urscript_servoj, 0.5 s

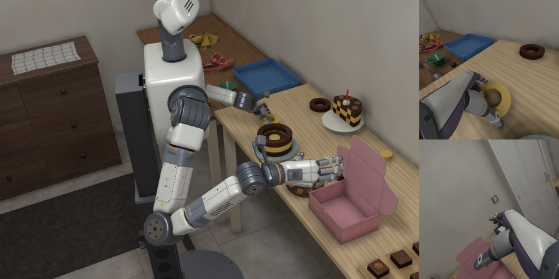R joints -28 29 53 138 -106 46 -125, 413 -391 413, 70 66 -28, 71 -67 20, 96, tips 15 -12 123, 21 106 124, 4 106 125, -13 107 122, -28 104 102. L joints -12 45 -20 109 -11 -69 125, 447 403 26, 46 -11 -88, -26 -97 -2, 67, tips 15 10 123, 15 -101 124, 7 -44 74, -10 -40 66, -21 -39 59. Torso joints 847. Base. Camera 37 -1410 1271, 6 81 -59, 99 -13 -9
servoj([-0.4840, 0.5100, 0.9176, 2.4070, -1.8572, 0.7967, -2.1866]) # right
rq_move(0) # right
set_thumb([0.015, -0.012, 0.123]) # right
set_index([0.021, 0.106, 0.124]) # right
set_middle([0.004, 0.106, 0.125]) # right
set_ring([-0.013, 0.107, 0.122]) # right
set_little([-0.028, 0.104, 0.102]) # right
servoj([-0.2118, 0.7865, -0.3445, 1.9034, -0.1836, -1.2115, 2.1851]) # left
rq_move(77) # left
set_thumb([0.015, 0.010, 0.123]) # left
set_index([0.015, -0.101, 0.124]) # left
set_middle([0.007, -0.044, 0.074]) # left
set_ring([-0.010, -0.040, 0.066]) # left
set_little([-0.021, -0.039, 0.059]) # left
set_torso([0.847])
set_base([0.000, 0.000, 0.0000])

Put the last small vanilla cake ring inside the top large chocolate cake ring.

servoj([-0.4849, 0.5085, 0.9170, 2.4064, -1.8561, 0.7955, -2.1894]) # right
servoj([-0.2102, 0.8102, -0.3451, 1.9377, -0.1639, -1.2401, 2.1874]) # left
rq_move(122) # left
set_thumb([0.014, -0.002, 0.126]) # left
set_index([0.015, -0.088, 0.128]) # left
set_middle([0.007, -0.044, 0.069]) # left
set_ring([-0.010, -0.040, 0.061]) # left
set_little([-0.020, -0.040, 0.056]) # left
